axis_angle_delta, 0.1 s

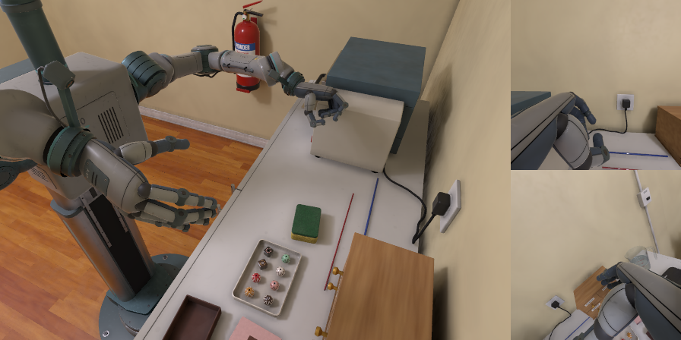R 513 -101 370, 45 81 -37, 82 -54 -20, 93, tips 15 -10 122, 21 103 119, 4 105 123, -13 105 119, -28 101 98. L 570 338 206, 57 -47 -67, -81 -47 -36, 5, tips 17 -30 104, 18 -64 105, 6 -36 87, -8 -32 78, -18 -32 70. Camera 742 -321 662, -38 63 -68, 86 51 -1

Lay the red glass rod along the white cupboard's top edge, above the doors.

right position: 0.0 0.0 0.0; rotation: 0.70 0.08 0.71 0.1
left position: 2.6 -1.7 -3.3; rotation: 0.80 0.47 -0.38 9.2; gripper: 0.3; thumb: 0.0 -0.1 -0.1; index: 0.0 0.2 -0.1; middle: 0.0 0.1 0.0; ring: 0.0 0.0 -0.1; little: 0.1 0.0 0.0
